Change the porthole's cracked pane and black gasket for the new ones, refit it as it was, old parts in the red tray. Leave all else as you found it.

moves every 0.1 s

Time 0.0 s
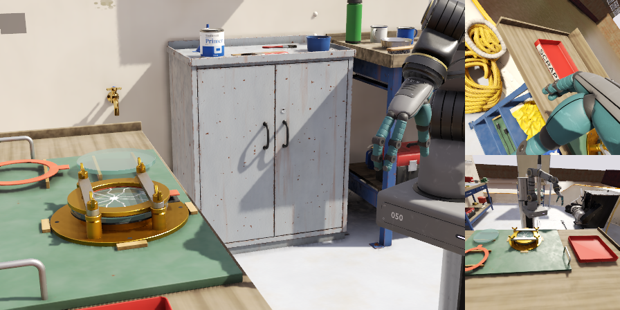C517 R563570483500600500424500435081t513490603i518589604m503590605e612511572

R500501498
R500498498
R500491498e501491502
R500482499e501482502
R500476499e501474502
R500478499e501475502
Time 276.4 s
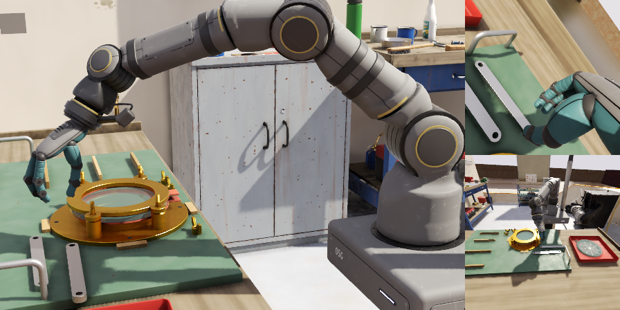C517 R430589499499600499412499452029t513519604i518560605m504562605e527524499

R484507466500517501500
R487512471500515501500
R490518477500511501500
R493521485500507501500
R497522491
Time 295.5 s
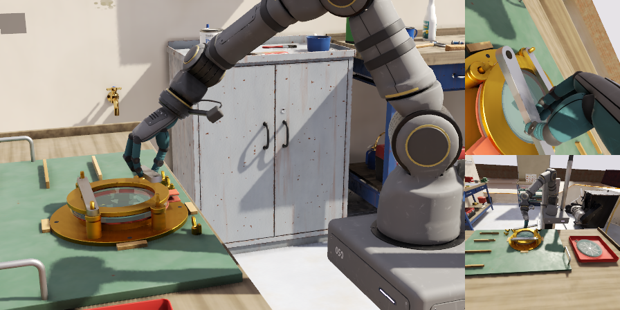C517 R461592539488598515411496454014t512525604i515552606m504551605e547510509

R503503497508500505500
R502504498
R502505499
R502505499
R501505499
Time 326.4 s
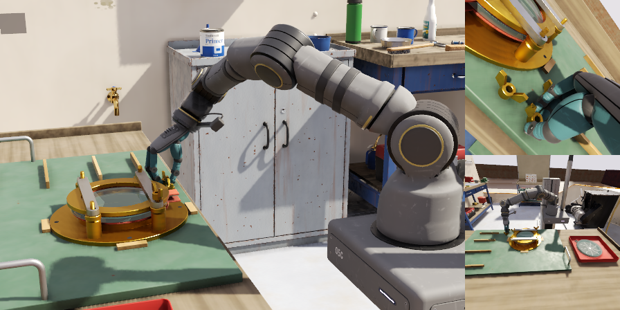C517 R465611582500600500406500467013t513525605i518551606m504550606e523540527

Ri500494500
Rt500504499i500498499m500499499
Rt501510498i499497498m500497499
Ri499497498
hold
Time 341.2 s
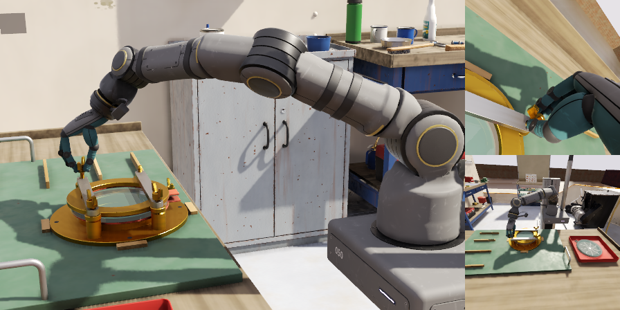C517 R428594550498600502400498507007t513529604i518546605m504551604e517538502

hold
hold
hold
hold
R501501499
R501503499500501500500
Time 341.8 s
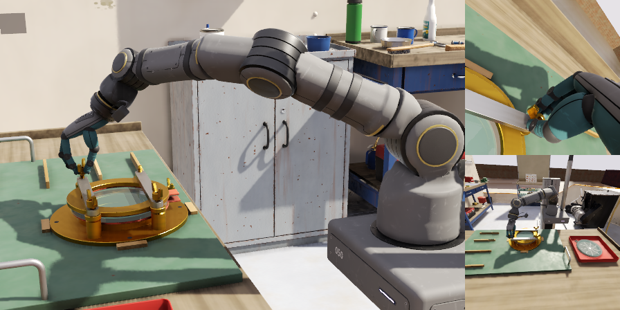C517 R428595550498600502400498507007t513529604i518546605m504551604e517538502

R501504499500507500500
R501502499500515500500
R501501499500521500500
R501499499500523500500t501511497i500493498m500496499
R501499500500517500500t501504499i500498499m500498499
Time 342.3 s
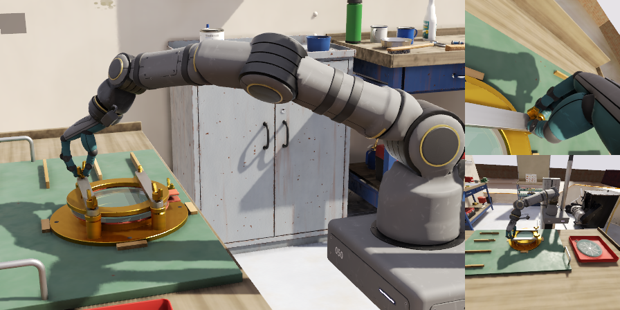C517 R428596550499600502404499528008t512528604i518545605m504552605e517539497

R501499500501510501500t501500500i500501500m500500499
Rt502499500i499502500m500501500
Rt502499500i499503500m500501500
R502499500500501500500t501498500i500503500m500502500
Rt501495500i500508500m500505500
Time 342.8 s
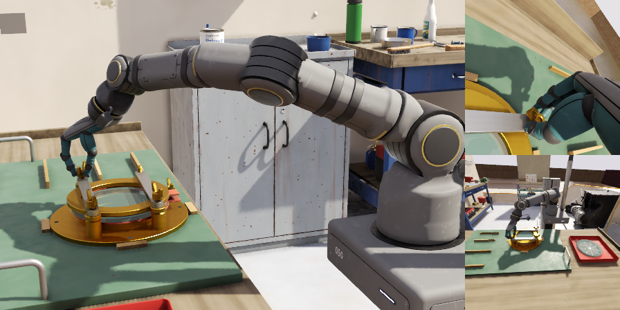C517 R428596551499600503406498534014t513525604i518550605m504554605e517540495

Rt500491500i500513500m500508500
Rt500493500i500511500m500505500
Ri500506500
Rt500499500i500501500
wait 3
R506485501500499500500
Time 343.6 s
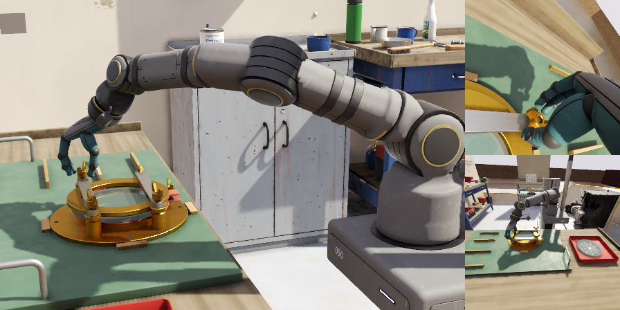C517 R428596551499600503406498534030t513518604i518560605m504560605e517540495

R513473505500497500500
R529471513500491500500e512476506
R546480521499484499500e517470511
R559490527499480499500
R565495530498478499500
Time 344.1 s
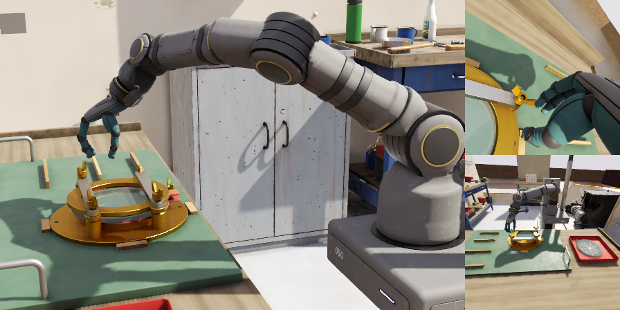C517 R440588556500600502402499521030t513518604i518560605m504560605e522531497

R567498531499477500500
R566501530499477500500e518480528
R559512526499480500500
R548523521499484499500
R531532513499490499500
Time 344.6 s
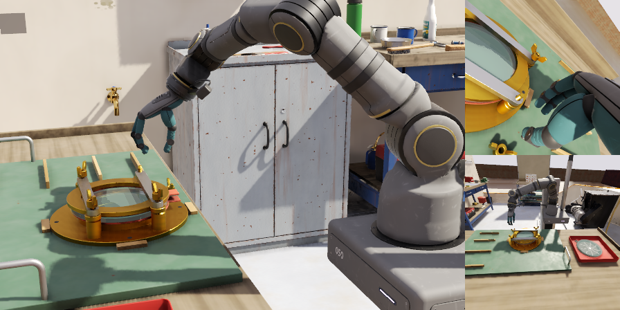C517 R464591568499600500400499493030t513518604i518560605m504560605e529522507

R517533507
R508525502
R504514500500499500500
hold
hold
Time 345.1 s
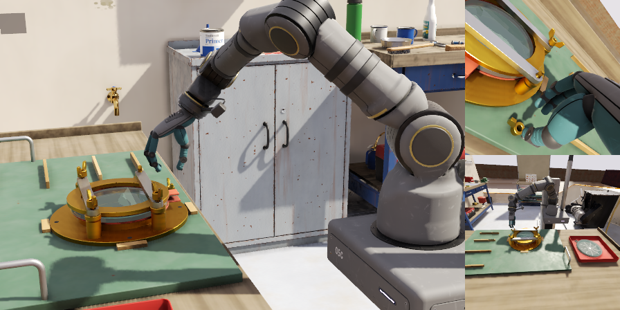C517 R468600569500600499401500488030t513518604i518560605m504560605e528524511

hold
hold
R501507501501492500500
R501515502501486500500
R502521502501485500500
R502522501500489500500
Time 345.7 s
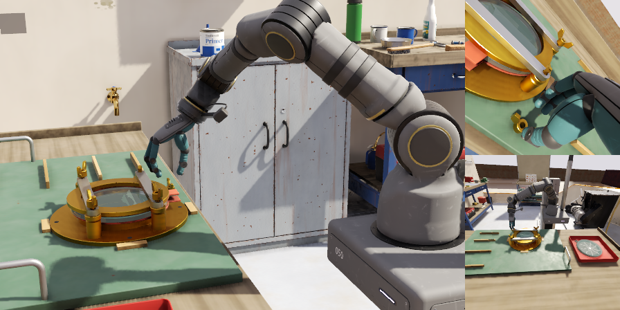C517 R468603570500600500403500477030t513518604i518560605m504560605e526527514

R502522500
R501520500
R501514499
hold
hold
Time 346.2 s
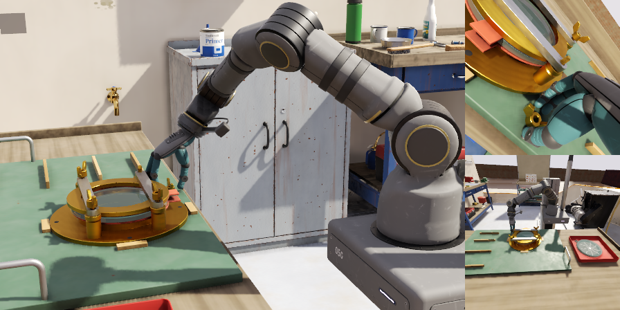C517 R468611570500600500404500472030t513518604i518560605m504560605e524530516

Rt500503500i500498500m500498500
R501500499t500505500i500496500m500496500
Ri500496500
Rt500504500i500496500m500496500
Rt500504500i500496500m500496500
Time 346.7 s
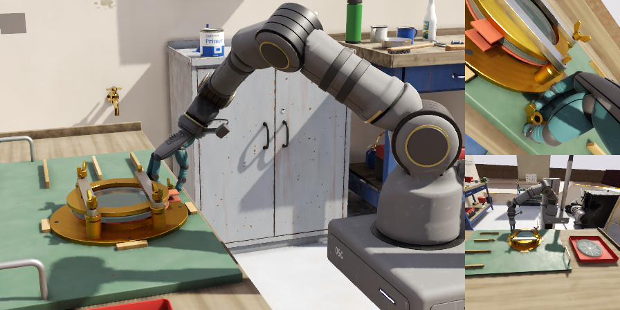C517 R468611570500600500404500472021t513523604i518556605m504556605e524530516

Ri500496500m500496500
Rt500504500i500495500m500496500
Rt500504500i500495500m500496500
Rt500504500i500495500m500496500
Rt500502499i500499499m500501500
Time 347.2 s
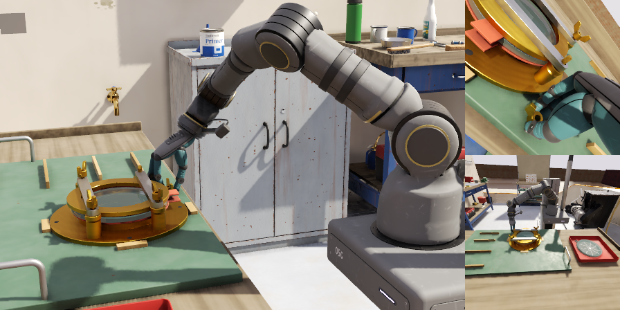C517 R468611570500600500404500472012t513526605i518551606m504551605e524530516

Rt500507497i500496498m500499499
Rt501513495i500493497m500497498
Rt501514495i499491497m500495498
hold
Rt501512496
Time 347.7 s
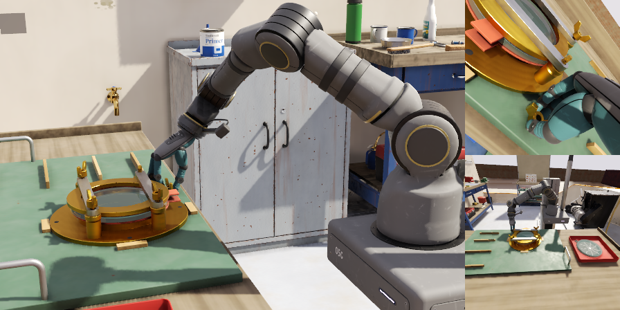C517 R468611570500600500404500472010t513528604i518550605m503551605e524530516

hold
Rt501513496
hold
Rt501514496i500491497
R501496499m500495498e498502498
R501483499e501497496
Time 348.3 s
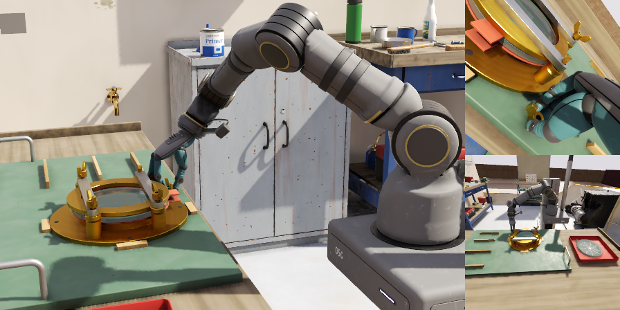C517 R468611570500600500404500472010t513528604i518550605m503551605e524530516

R501466499e505491493
R498448497
R493440493
R480450482501497500500
R469467472501495501500
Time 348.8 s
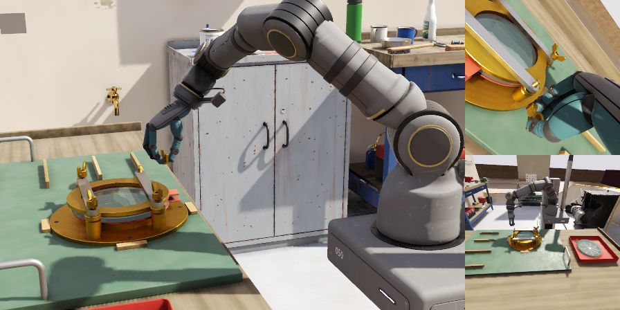C517 R466594568500600500404500472010t513529604i518550605m503551605e527525512

R467487469501494501500
R472501474501495501500
R483505483
R492504491
hold
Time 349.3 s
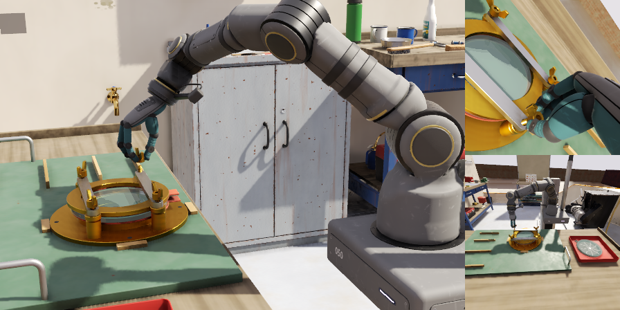C517 R456591560500600502406500466010t513529604i518550605m503551605e526526510

R500500498500500501500
hold
hold
R502500500
R503501500500500501500
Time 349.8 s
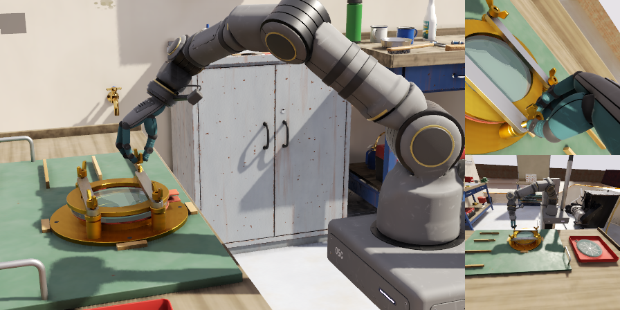C517 R455592559499600502406499466010t513529604i518550605m503551605e526526510

R503502500
R502502499499500501500
R502503499
R502504499
R502504500
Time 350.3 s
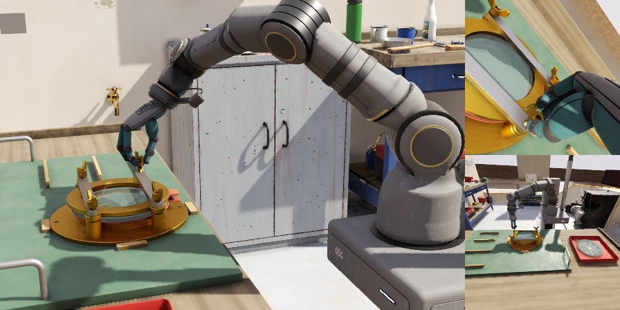C517 R455593559498600501406498466010t513529604i518550605m503551605e526526510

R501504500
hold
R501501499
hold
hold
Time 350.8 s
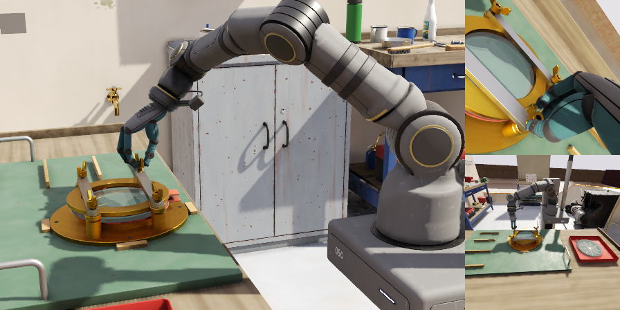C517 R455594559498600501406498466010t513529604i518550605m503551605e526527510

hold
R502502499
R502504499500501500500
R501504499500507500500e498501493
R501502499500515500500m501494497e500498487
R501500499500521500500
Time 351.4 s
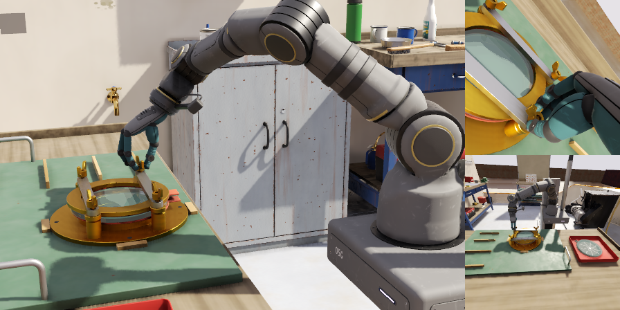C517 R455596559498600501403498475010t512528604i518549605m503551605e525526508

R501500499500523500500t501510497i499494498m501496498
R501500499500517500500t501504499i500498499m500498499
R501500500501510500500t501500500i500501500m499500500
Rt502499500i500502500m499501500
Rt502498500i500502500m500502500
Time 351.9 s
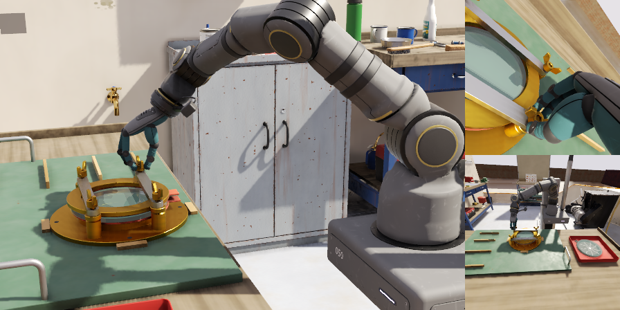C517 R455596559498600502400499493013t512526604i518551605m503553605e527524504

Rt501498500i500503500m500502500
Rt500494500i500506500m500505500
Rt500493500i500509500m500506500
Rt500494500
Rm500503500
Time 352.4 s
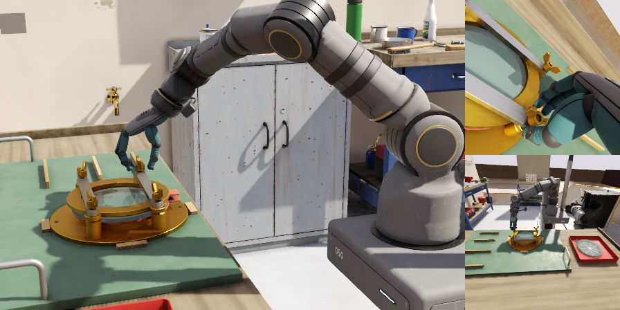C517 R455596560498600502400499493028t513519604i518560605m503559605e527524503

hold
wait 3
R501485499
R501472499
R501463499
R502465499
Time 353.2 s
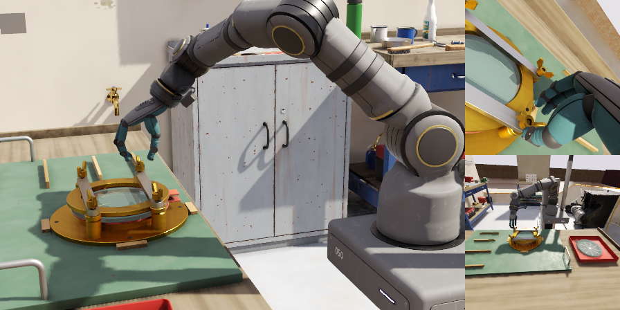C517 R455590560498600502400498493030t512518604i518561605m503560605e528523503

R502475499
hold
hold
hold
hold
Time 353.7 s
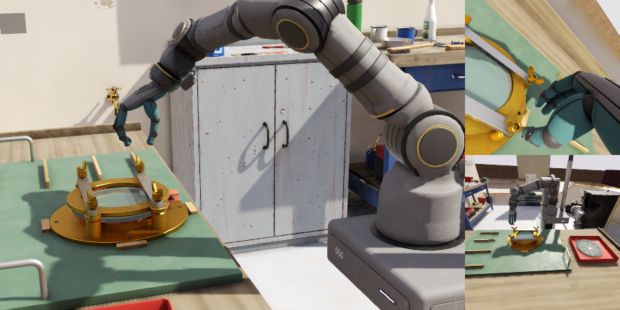C517 R455583560498600502400499493030t512518604i518561605m503560605e530521503

hold
Rt504501500i500503501m500501501
Rt525513498i501518500m500510502
Rt541530488i502536494m500536501
Rt540546473i504549481m500552492
Rt517553463i503537481m501550484
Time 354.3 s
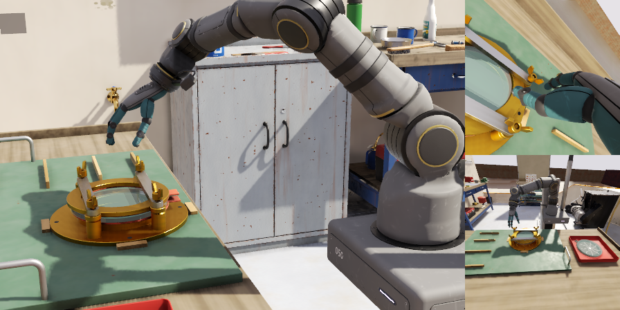C517 R455583560498600502400499493039t552543595i520595600m503593607e530521503

Rt493545466m501534480
Rt490525481i501508493
Rt496508492i499500501m500506494
Rt499495504i494481514m499484511
Rt494482511i492453522m499444516
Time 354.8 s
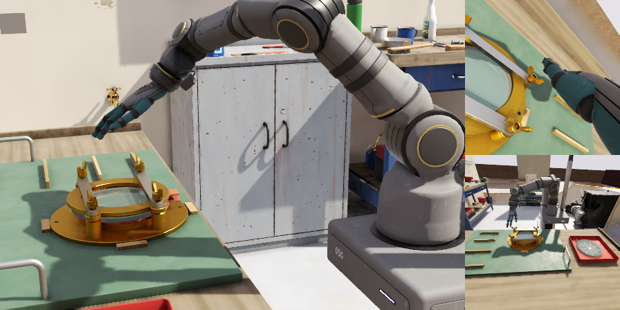C517 R455583560498600502400499493017t551582566i518606595m503617596e530521503

Rt484471511i494434516m501417490
Rt474463502i498442504m502431466
Rt475470495i500466497m502465462
Rt483480494
Rt492490496i501495499m500499494
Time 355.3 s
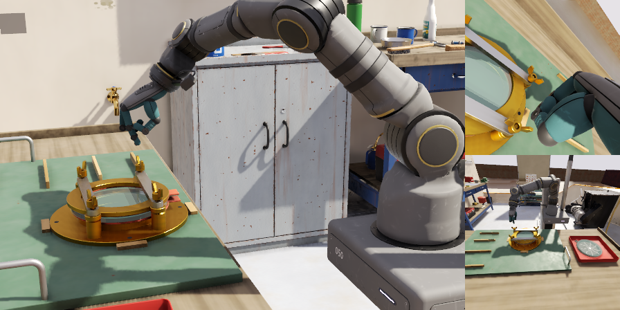C517 R455583560498600502400499493000t521541569i514542605m505537566e530521503

Rt496495498i500498500m500499498
R500501500499498502500t497497499m501500496
R497503501498494506500t499498499
R495506503498490509500t499499499
R493508503498488511500e493509517
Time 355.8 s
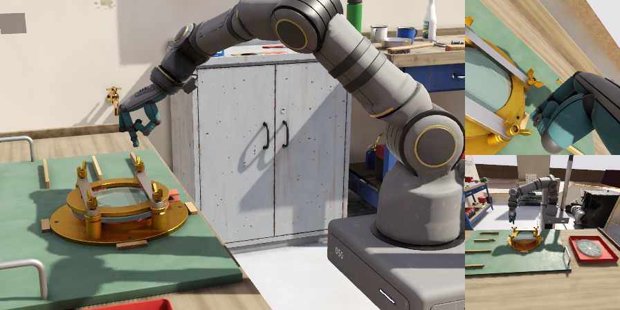C517 R454585560493600500401493486000t518537567i514540605m506537562e530521505

R493508504497487511500
R492508503497486511500
R494507503497488510500
hold
hold
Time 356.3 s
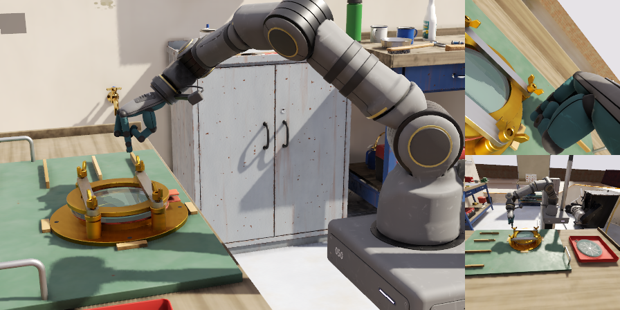C517 R450588561481598494406480472000t518537567i514540605m506537562e527525512

hold
hold
hold
R502505499
R502511499
R502516499
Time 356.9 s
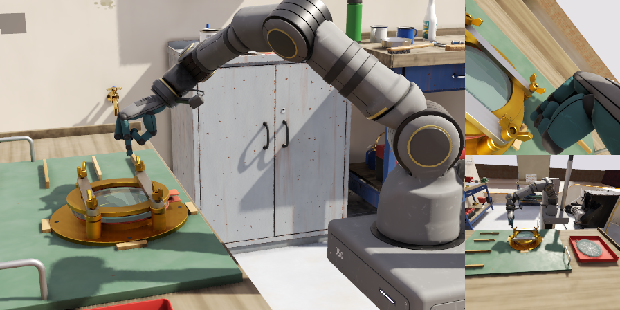C517 R451590561480598494406479472000t518537567i514540605m506537562e527526513

R502517500
R505512505
R508507511
R513502513
R518500511
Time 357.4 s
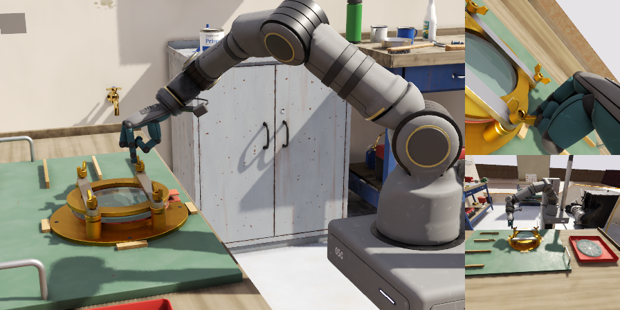C517 R452594564480598494406479472000t518537567i514541605m506537562e526527515

R522500503
R523499497
R520499488
R515499481i501496499
R506499477i501495498e504491485
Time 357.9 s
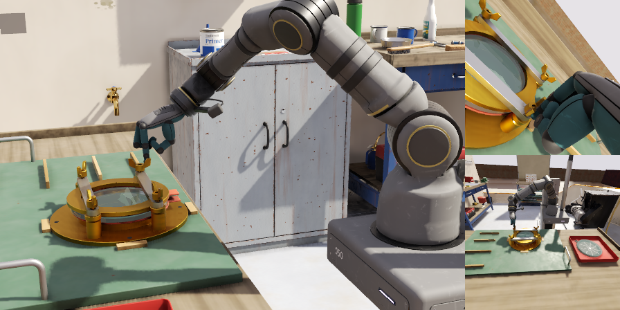C517 R460594562480598494406479472000t518537567i514542605m506537562e530523513

R498500476
R489500479i500497499
R482500484
R479500493i500501501
R478499501
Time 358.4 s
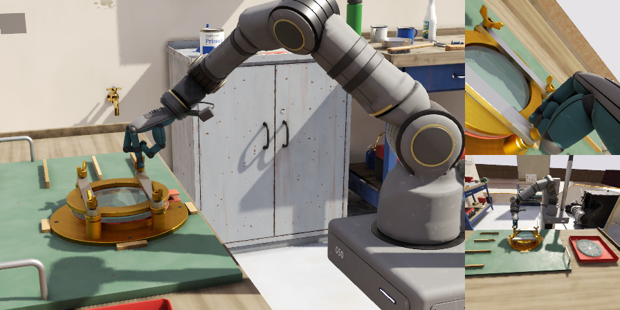C517 R454594556480598494406479472000t518537568i515535603m506537562e529522509

R482499511i500502501
R487499517
R495499521i499502501
R504500522i499503501
R512500520i499503501
